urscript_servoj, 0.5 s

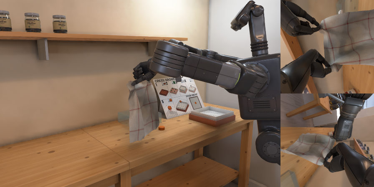R joints 110 16 -80 91 84 -55 -30, 554 107 1021, 60 8 -80, -13 99 0, 0, tips 15 40 123, 17 54 124, 6 45 63, -10 43 56, -22 42 51. L joints 128 58 -104 130 44 -78 17, 533 272 1019, 54 64 -54, -77 64 -1, 0, tips 15 -38 125, 17 -52 126, 7 -44 68, -10 -42 60, -22 -41 54. Torso joints 182. Base. Camera -81 1072 1156, 58 -80 -18, -81 -58 -2
servoj([1.9241, 0.2828, -1.3924, 1.5796, 1.4663, -0.9592, -0.5299]) # right
rq_move(255) # right
set_thumb([0.015, 0.040, 0.123]) # right
set_index([0.017, 0.054, 0.124]) # right
set_middle([0.006, 0.045, 0.063]) # right
set_ring([-0.010, 0.043, 0.056]) # right
set_little([-0.022, 0.042, 0.051]) # right
servoj([2.2410, 1.0168, -1.8225, 2.2636, 0.7650, -1.3664, 0.3012]) # left
rq_move(255) # left
set_thumb([0.015, -0.038, 0.125]) # left
set_index([0.017, -0.052, 0.126]) # left
set_middle([0.007, -0.044, 0.068]) # left
set_ring([-0.010, -0.042, 0.060]) # left
set_little([-0.022, -0.041, 0.054]) # left
set_torso([0.182])
set_base([0.000, 0.000, 0.0000])

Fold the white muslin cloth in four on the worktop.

servoj([1.9223, 0.2795, -1.3928, 1.5735, 1.4671, -0.9578, -0.5337]) # right
set_thumb([0.016, 0.047, 0.121]) # right
set_index([0.018, 0.048, 0.122]) # right
set_middle([0.006, 0.044, 0.063]) # right
set_ring([-0.011, 0.044, 0.056]) # right
set_little([-0.021, 0.042, 0.051]) # right
servoj([2.2390, 1.0176, -1.8239, 2.2601, 0.7635, -1.3634, 0.2996]) # left
set_thumb([0.016, -0.046, 0.123]) # left
set_index([0.018, -0.044, 0.123]) # left
set_ring([-0.010, -0.042, 0.059]) # left
set_little([-0.021, -0.041, 0.054]) # left
set_base([0.000, 0.000, -0.0012])
